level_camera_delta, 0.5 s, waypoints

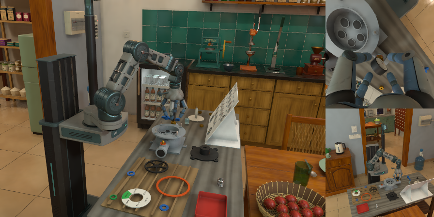R 79 573 1506, 0 100 0, 23 0 97, 65, tips 0 -42 157, 41 0 158, 0 42 157, -42 0 157. Base. Camera 705, 1 34 94, 100 -3 0

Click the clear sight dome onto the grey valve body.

R520455531500500500499t500500500i501500500m500500500r500500500
